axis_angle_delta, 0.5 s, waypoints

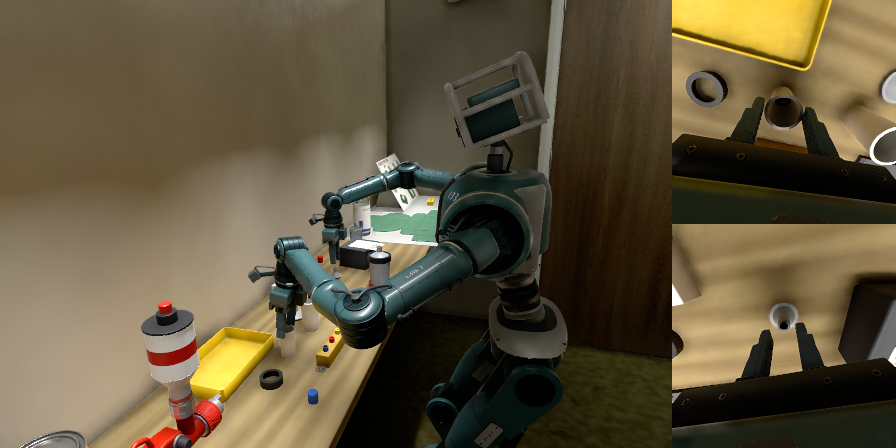R 541 -240 73, -1 0 -100, 0 -100 0, 29. L 504 251 77, 14 0 -99, 0 -100 0, 47. Base. Camera 66 1090 606, 32 -91 -28, -95 -32 -5

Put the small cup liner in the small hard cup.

right position: 0.0 0.0 0.0
left position: 0.0 0.0 0.0; rotation: 0.04 0.97 0.24 0.5; gripper: 4.2
base: 0.0 0.0 0.0
